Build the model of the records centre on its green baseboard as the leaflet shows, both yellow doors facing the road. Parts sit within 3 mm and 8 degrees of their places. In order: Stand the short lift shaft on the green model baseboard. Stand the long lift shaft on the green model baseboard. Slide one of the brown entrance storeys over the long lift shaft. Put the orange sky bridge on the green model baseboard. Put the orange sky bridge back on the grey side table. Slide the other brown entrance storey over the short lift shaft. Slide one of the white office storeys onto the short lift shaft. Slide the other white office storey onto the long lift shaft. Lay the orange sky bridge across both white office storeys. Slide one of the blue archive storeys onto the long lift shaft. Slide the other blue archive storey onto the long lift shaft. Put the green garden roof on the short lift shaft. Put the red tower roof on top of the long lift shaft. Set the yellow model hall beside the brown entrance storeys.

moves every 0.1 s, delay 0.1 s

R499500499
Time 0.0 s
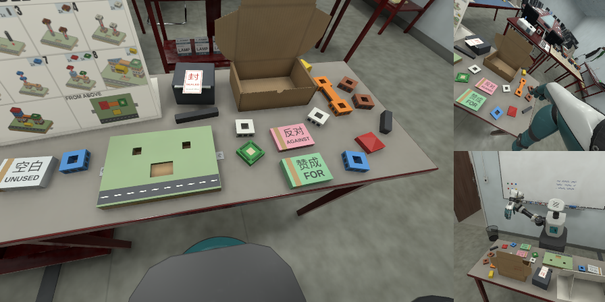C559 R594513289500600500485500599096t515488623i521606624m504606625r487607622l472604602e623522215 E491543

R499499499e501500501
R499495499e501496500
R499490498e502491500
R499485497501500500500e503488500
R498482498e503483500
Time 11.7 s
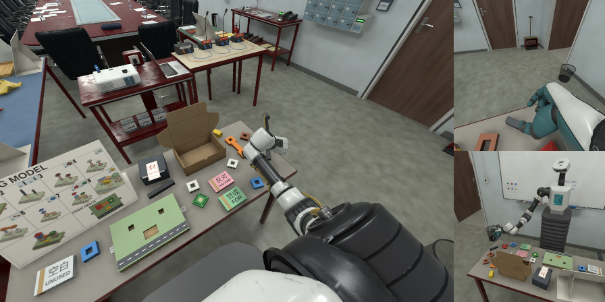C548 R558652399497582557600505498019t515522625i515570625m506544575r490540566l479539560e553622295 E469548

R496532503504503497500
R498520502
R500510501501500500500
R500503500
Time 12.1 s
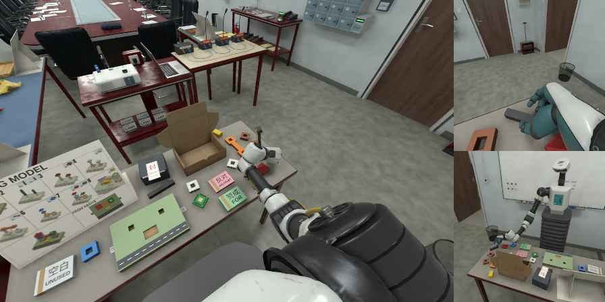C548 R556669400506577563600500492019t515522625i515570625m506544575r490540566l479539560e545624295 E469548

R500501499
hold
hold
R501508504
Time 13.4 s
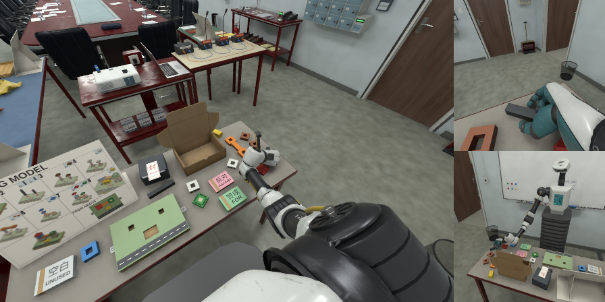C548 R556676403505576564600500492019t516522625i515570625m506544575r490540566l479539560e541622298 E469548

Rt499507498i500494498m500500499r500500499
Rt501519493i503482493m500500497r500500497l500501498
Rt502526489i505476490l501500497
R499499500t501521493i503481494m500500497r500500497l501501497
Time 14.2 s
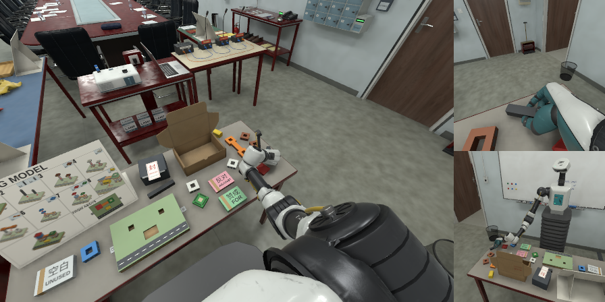C548 R556673403506576564600500492005t515533624i515562625m506544569r490540561l479540555e542622297 E469548

R499483499t503516495m500500497l500500498
R499490499t502517494i502483494m500500497r500501497l500501498
R500495500
Rt502518494m500501497l500501498
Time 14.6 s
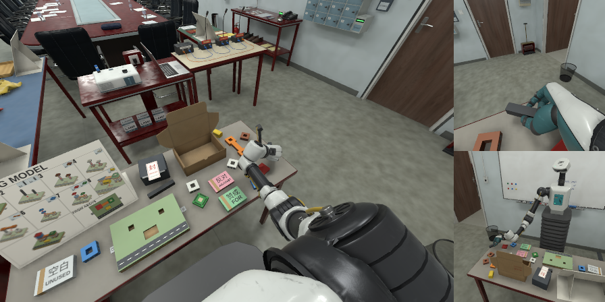C548 R556666403505577564600500492005t516533624i516562625m507544566r490540558l479540553e545622297 E469548

Rr499501499
R499500499
R498499498
R496496494498498497500r500502499l500501500
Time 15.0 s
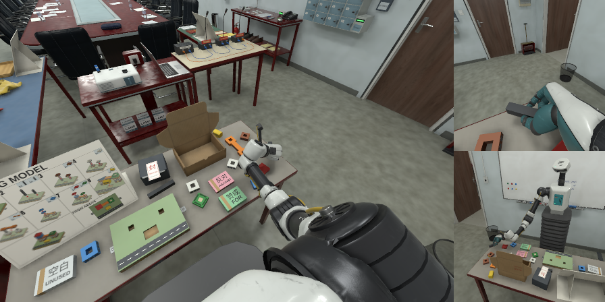C548 R556665403505576564600500492005t516533624i515562625m507545563r490541556l478541551e545622297 E469548

R493492488496496494500
R487486479493493492500
R483482473491491490500
R481479469490489489500t501520493i503481493
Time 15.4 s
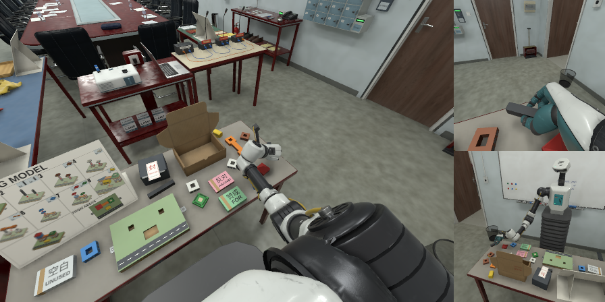C548 R554663400507579561600494496005t516533624i515562625m507545563r490543556l478542551e545624293 E469548

R480478467489489489500t502523491i504477491
R481478468489489491500t503527489i505474489
R483480472490490493500t504530487i506471487
R487486479492493495500t504534484i507468484
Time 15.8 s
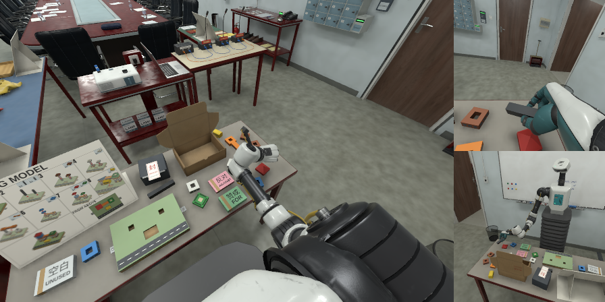C548 R546653385511587549596478516005t516533624i515562625m507545563r490543556l478542551e545628283 E469548

R491491486495496497500t504537481i507465481
R495496493498498499500t504534484i507467484
Rt503526489i505474489m500501499l500500499
Rt501518494i503482494r500501499
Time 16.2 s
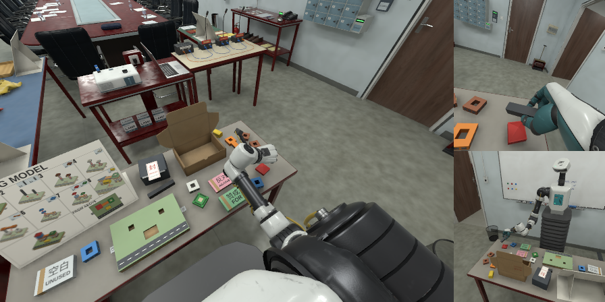C548 R542648378512590542594475525004t516534624i515562625m507545563r490543556l478542551e544629279 E469548

R499501500t501516495i503484495
hold
Rt501515495m500499500r500499500l501500501
R499501500i502484495
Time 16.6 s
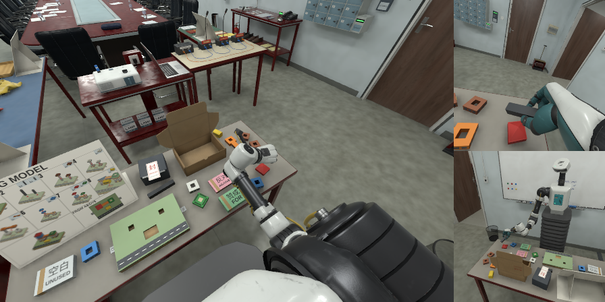C548 R542648378512590542594476525006t516533624i516562625m507546562r490544555l478542550e544630279 E469548

hold
Rm500500501
R499500500
hold
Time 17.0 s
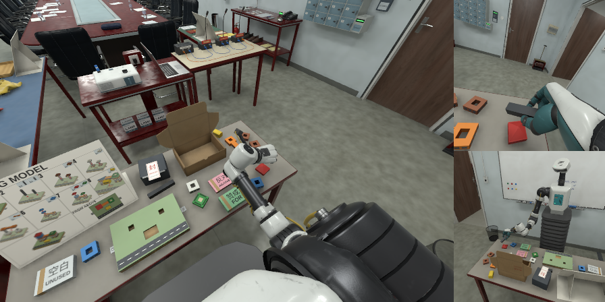C548 R542649378512590542594476525005t516533624i515563626m507545562r490543555l478542551e544629279 E469548

hold
B500502502
B500508506
B501517513
B501527520
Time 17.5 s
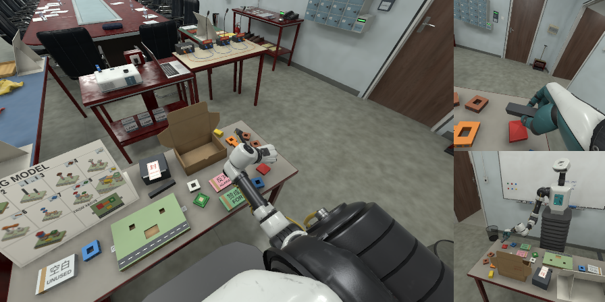C548 R541649378512590542594476525005t516533624i515563626m507545563r490543555l478542551e543629279 E469548

R496500498500500499500 B501536527
R498500499 B501544533
B501551538
B501556542
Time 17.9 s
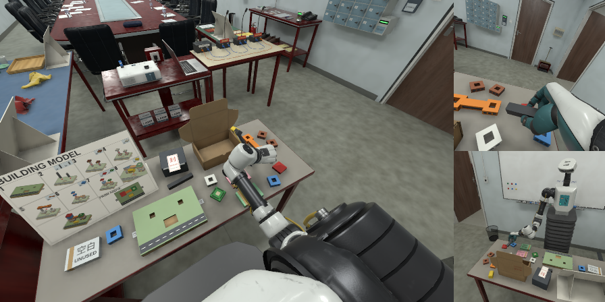C548 R541649378512590542594475525005t516533624i515563626m507545563r490543555l478542551e542630279 E469548

B501560546
B500565550
B500568551
B500569552
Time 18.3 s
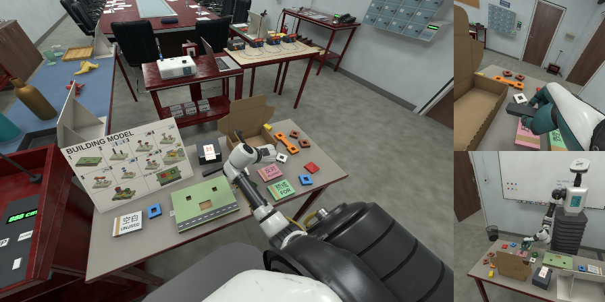C548 R542649378513590542594475525005t516533624i515563626m507545563r490543555l478542551e543629279 E469548

B500568551
B500567551
B501563548
B501558544
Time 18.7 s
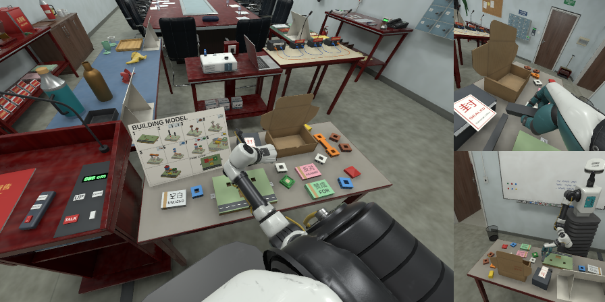C548 R542649378513590542594475525005t516533624i515563626m507545563r490543555l478542551e544629279 E469548

B501555541
B501547536
B501540531
B500531524
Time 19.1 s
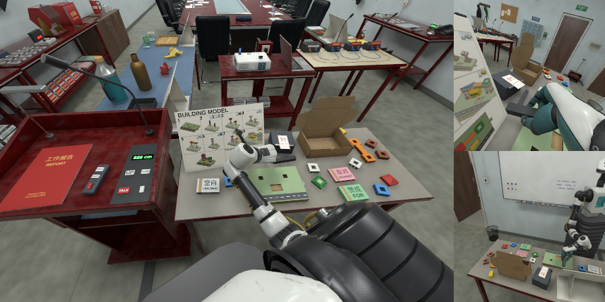C548 R542649378513590542594475525005t516533624i515563626m507545563r490543555l478542551e544629280 E469548

B500523518
B501514511
hold
hold
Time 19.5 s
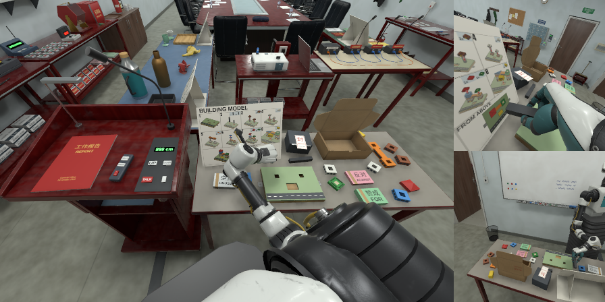C548 R542648378513590542593475525005t516533624i515563626m507545563r490543555l478542551e544630280 E469548

hold
hold
hold
hold
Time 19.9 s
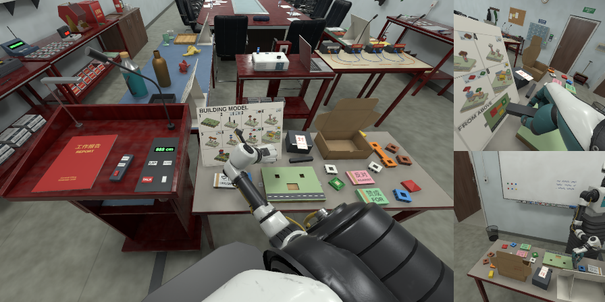C548 R542649378512590542594475525005t516533624i515563626m507545563r490543555l478542551e543629279 E469548

hold
R504500499498498498500
R509500497496495495500
R514500496494491492500
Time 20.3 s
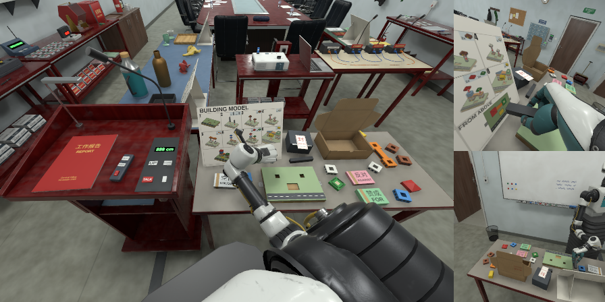C548 R542649378513590541593474526005t516533624i515563626m507545563r490543555l478542551e544629279 E469548

R518500495492489490500
R520499495491489489500
R520499495490489489500
R519500495490488489500
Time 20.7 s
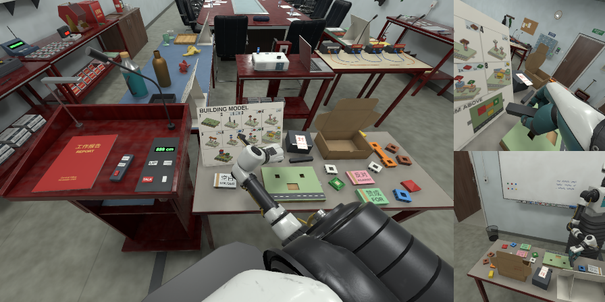C548 R550648376520592534584466543005t516533624i515563626m507545563r490543555l478542551e553628278 E469548

R519500495491488488500
R519500495491489488500
R518499495490490488500
R517500495490489488500t501514496
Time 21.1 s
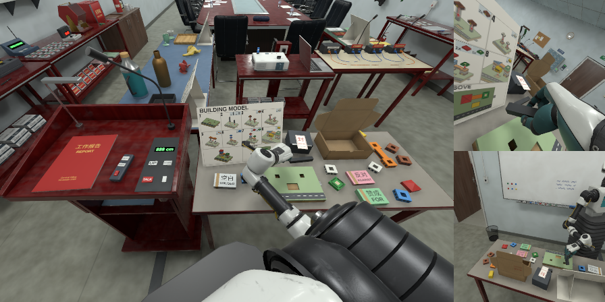C548 R559648374531592525569460561005t516533624i515563626m507545563r490543555l478542551e564625276 E469548

R517500496490489489500
R517500496490490489500
R517500496489490488500
R516501495489490488500
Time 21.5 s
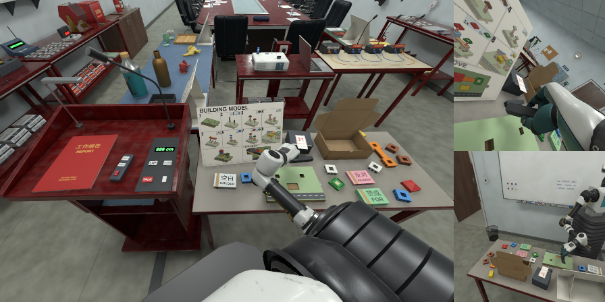C548 R567648372543589517551461576006t516532625i515562625m507545563r490543555l478542551e573621275 E469548

R516501496490490489500i502486495
R516502496489490489500
R516502496489490488500
R515503496489490488500
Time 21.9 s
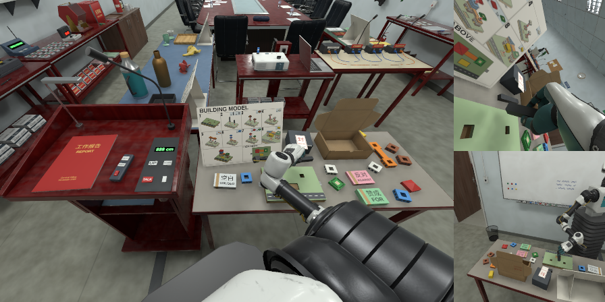C548 R575648370556582510532467589006t516532625i515562625m507545563r490543555l478542551e582616274 E469548

R515504496489490489500t501515495
R515505496488491490500i503485495
R514507496488491490500
R513511496488490491500
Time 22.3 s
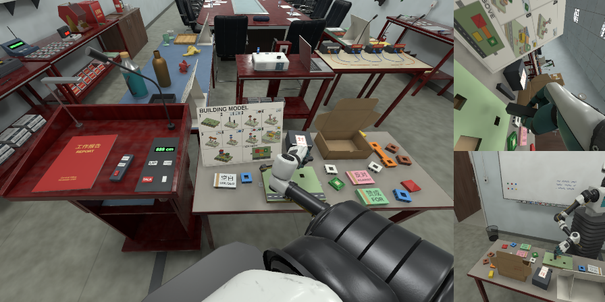C548 R583649368567574506514479597006t516533624i515562625m507545563r490543555l478542551e589610274 E469548

R511513496488491492500t501516495
R508515497490492494500
R505515498492494497500
R502511499
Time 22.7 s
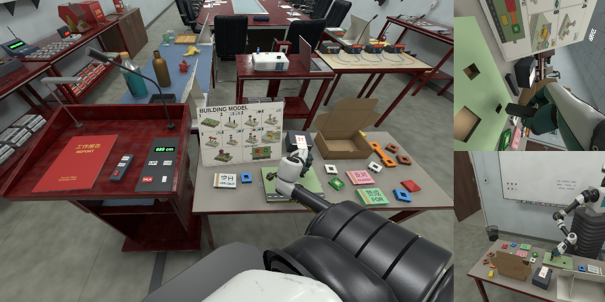C548 R587653367575566504501493600006t516533624i516562625m507545563r490543555l478542551e592608273 E469548

R500505500498499500500
hold
hold
hold
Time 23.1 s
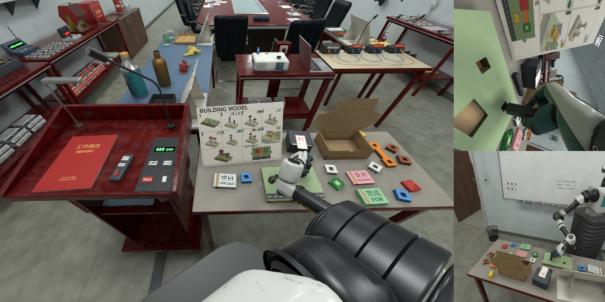C548 R589657367576566503496500600006t516533624i516562625m507545563r490543555l478542551e592608273 E469548

R499502499502500499500
R499504499503501499500
R498506499503501500500
R499506500
R499507500
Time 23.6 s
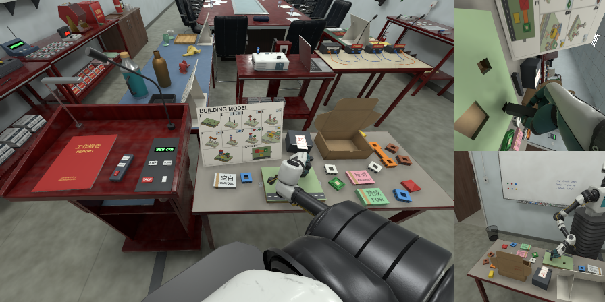C548 R589658367576565504497496600006t516533624i516562625m507545563r490543555l478542551e590610272 E469548

R499508500
R499511500
R499514500
R499511500
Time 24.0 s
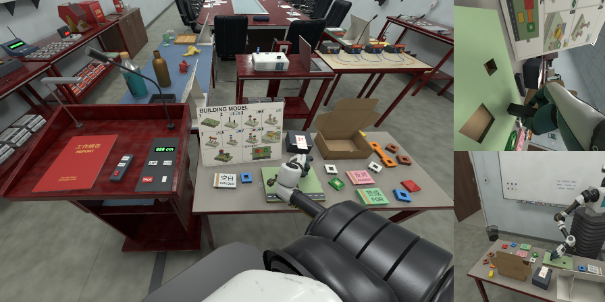C548 R589662367576565505497496600006t516533624i516562625m507545563r490543555l478542551e588612271 E469548

R499505499
R499502500
Rt502515495
hold
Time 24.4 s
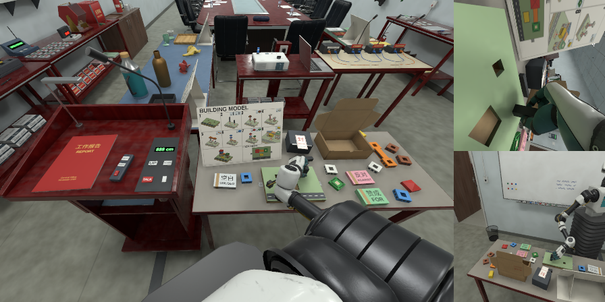C548 R589664367576565505497496600006t516533624i516562625m507545563r490543555l478542551e586614270 E469548

Rt503519493i502481493
Rt503516495i502484495
Rt501505499i501495499
Rt500499500i501501500
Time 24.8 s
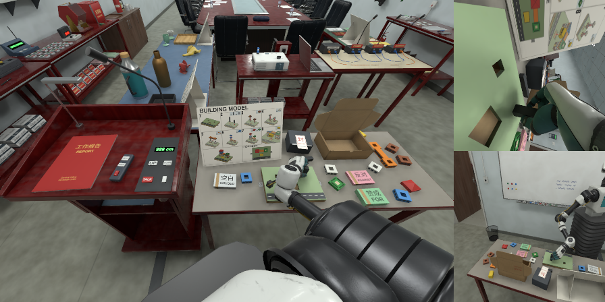C548 R589664367576565505497496600006t516533624i516562626m507545563r490543555l478542551e586614270 E469548

Rt500497500i500503500
Rt500495500i500505500
Rt500492500i500507500m500499505r500498504l500498503
Rt500494500i500504500m500499506r500499504l500499503
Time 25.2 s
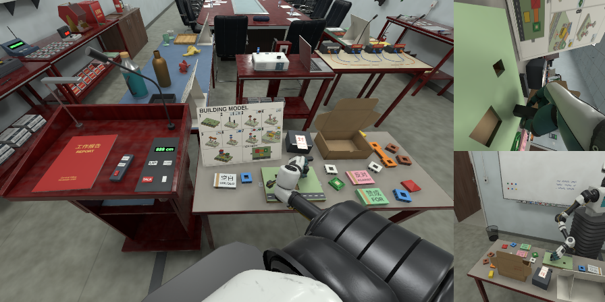C548 R589665367576565505497496600011t516529625i516566626m507545563r490543555l478542551e586614270 E469548

Ri499501500m500500506r500498507l501498505
R498499499m500500506r500499504l500499503
R493494499t500501500m500499505
R488489499t500499500i500501500m500500502r500500502l500500502
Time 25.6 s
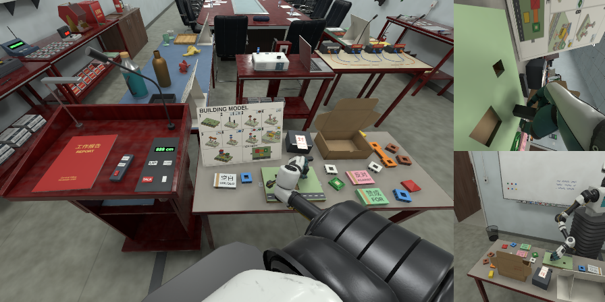C548 R588664367576565505497496600018t515524624i515570626m507544571r490540562l478540556e586614270 E469548

R484486500501500501500m499500502
R483486502r500500502
R484490509503501503500r500500502l501500502
R487496517504502506500r500500502
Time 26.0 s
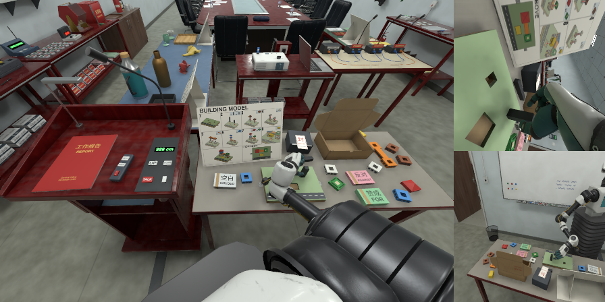C548 R583659367575566506497495600019t515523624i515571626m506544574r490540564l478540558e584615271 E469548

R494504529504501506500
R501511539503498504500l500499501
R508516543501495502500
R512518540500493500500
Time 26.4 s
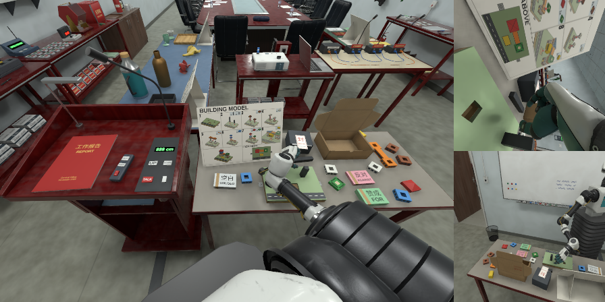C548 R580661381570571509497490599019t515523624i515571626m506544574r490540566l479539560e578618278 E469548

R512519530499492498500
R509518519498493497500
R506512509
R503506503499498499500
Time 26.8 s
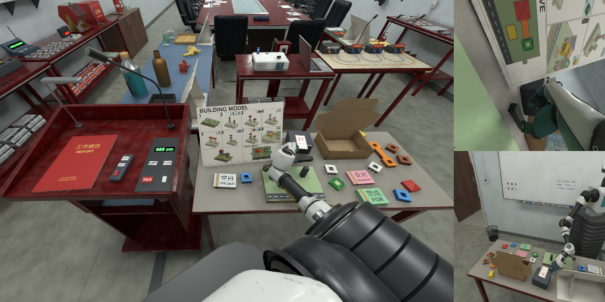C548 R585668393571570514488493599019t515523624i515571626m506544574r490540566l479539560e572618286 E469548

hold
hold
R499501499
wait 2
R503508500
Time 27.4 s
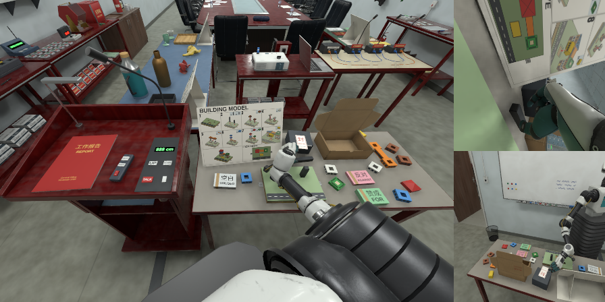C548 R585669393571569514487493599019t515523624i515571626m506544574r490540566l479539560e572618287 E469548

R507515500
R506517500
R502513501
R500507500
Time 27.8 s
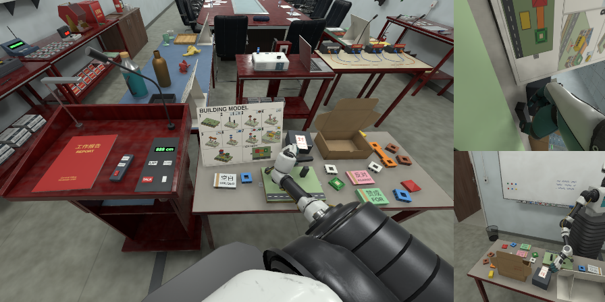C548 R588674393571569514487493599019t515523624i515571626m506544574r490540566l479539560e570619287 E469548

R499502500
hold
Rt500506500i500493500
Rt500512500i501487500
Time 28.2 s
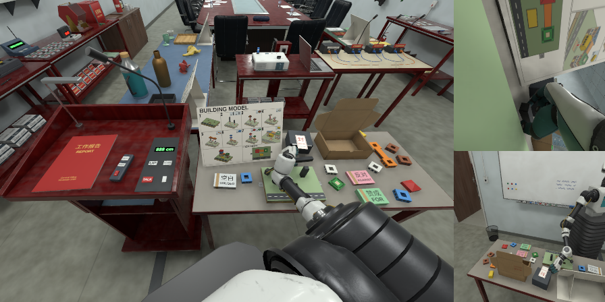C548 R588676394571569514487493599019t515523624i515571626m506544574r490540566l479539560e569619288 E469548

Rt500507500i500492500
Rt501511497i501489496m500500499r500500499l500501499
Rt502524491i503477490m501500497r500500497l501500497
Rt504535483i506467482l501500497
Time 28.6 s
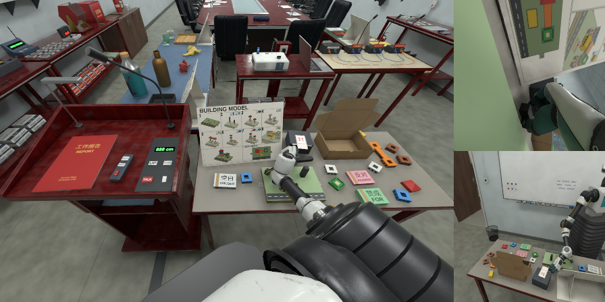C548 R588676394571569514487493599006t515531624i515561625m506544574r490540565l478539559e569619288 E469548

R500499499t504536483i507466482m500500497r500500497l501500497
R499493499t504536482i507465481m500500497r500500497l501500497
R499486499m500500497r500500497
R499480500t504535483m500500497r500500497l500500498
